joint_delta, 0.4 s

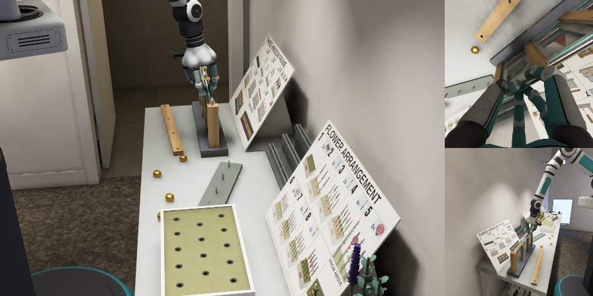R joints -1 48 109 -21 14 42, 585 -10 191, 17 -8 -98, 92 -34 19, 2, tips 0 -5 146, 29 -10 147, 7 9 147, -6 9 147, -29 -10 146. Torso joints 882. Base. Camera -77 -1439 784, 40 80 -45, 89 -45 -2

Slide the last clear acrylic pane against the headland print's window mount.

R501515494485491515498t500511493i500500500m495492495r505493495l500500500
